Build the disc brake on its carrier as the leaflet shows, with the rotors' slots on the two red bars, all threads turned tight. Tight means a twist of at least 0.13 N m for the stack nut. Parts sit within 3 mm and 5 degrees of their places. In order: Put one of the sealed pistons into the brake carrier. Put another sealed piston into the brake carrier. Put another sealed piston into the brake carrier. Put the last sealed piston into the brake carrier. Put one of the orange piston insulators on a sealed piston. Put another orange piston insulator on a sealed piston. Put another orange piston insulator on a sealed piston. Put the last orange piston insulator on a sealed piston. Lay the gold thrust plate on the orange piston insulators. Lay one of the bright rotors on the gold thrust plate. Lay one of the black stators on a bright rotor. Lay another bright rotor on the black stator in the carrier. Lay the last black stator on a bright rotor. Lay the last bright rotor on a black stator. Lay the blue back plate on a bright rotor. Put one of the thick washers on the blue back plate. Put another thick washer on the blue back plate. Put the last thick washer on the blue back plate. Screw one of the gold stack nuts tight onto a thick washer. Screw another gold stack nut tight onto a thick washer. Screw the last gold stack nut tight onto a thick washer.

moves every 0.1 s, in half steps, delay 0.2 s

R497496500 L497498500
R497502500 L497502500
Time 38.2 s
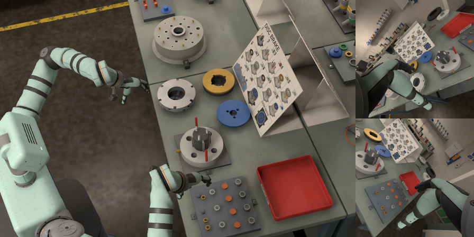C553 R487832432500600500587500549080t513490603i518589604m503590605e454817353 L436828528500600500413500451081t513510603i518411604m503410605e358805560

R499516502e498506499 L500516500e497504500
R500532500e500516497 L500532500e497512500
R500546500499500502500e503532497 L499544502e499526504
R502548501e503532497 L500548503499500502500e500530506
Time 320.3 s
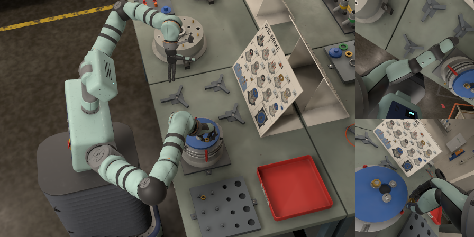C553 R500869508500600499592500540010t513528604i518550605m504552605e456820427 L468856576500542409519411459071t601496542i519411604m504415608e414829650

R500514534503480500500
R498512517
R498506506503498500500
hold
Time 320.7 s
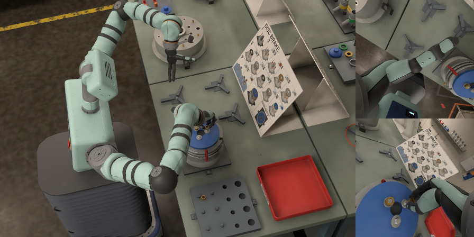C553 R500872522500600499578500562010t513528604i518550605m504552605e463821435 L468856577500541409519411459071t601496542i519411604m504415608e414829650

hold
hold
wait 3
R500498497
hold
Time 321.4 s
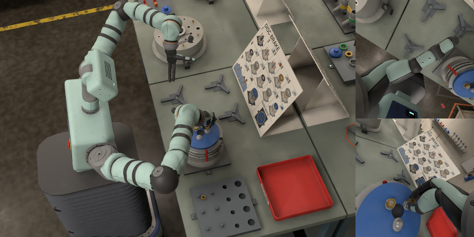C553 R500873523500600500578500563010t513528604i518550605m504552605e464822436 L468856576500541409519411459071t601496542i519411604m504415608e414829650

hold
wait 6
R497500497
R497504497
R497508497
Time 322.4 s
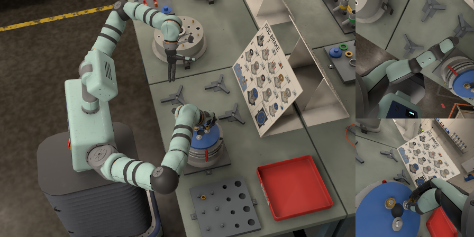C553 R500873523500600500578500563010t513528604i518550605m504552605e464822436 L468856576500541409519411459071t601496542i519411604m504415608e414829650

R496508499
R496506499e502498504
R498504499500504500500
R498500499500522500500
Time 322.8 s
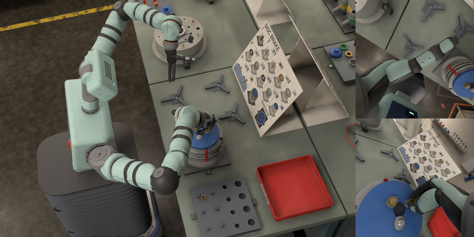C553 R500875522500600500578500563010t513528604i518550605m504552605e464822435 L468856576500541409519411459071t601496542i519411604m504415608e414829650

R497498500500544500500
R499498502500574500500t502510497i500494498
R500498500500598500500
R502498501498608499500
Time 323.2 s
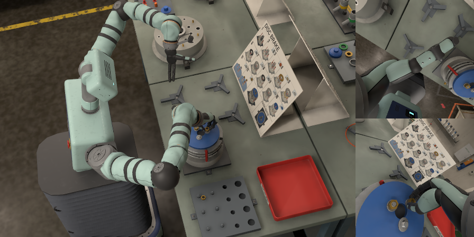C553 R500876523500600501591500542010t513528604i518550605m504552605e464820438 L468856576500541409519411459071t601496542i519411604m504415608e414829650

R502498501498610499500
R501498498498610499500
R503498497498610499500
R501498496500612500500
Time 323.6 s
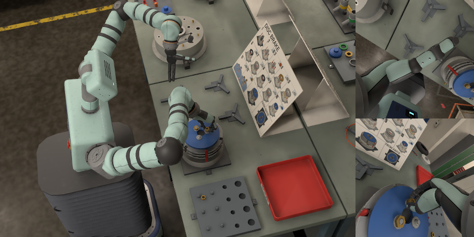C553 R501876523500600501593500463010t513528604i518549605m504552605e468813457 L468856577500541409518411459071t601496542i519411604m504415608e414829650

R501498496500612500500
R501498496500610500500t501510497i499496499
R500498494498608499500
R497498495500608500500
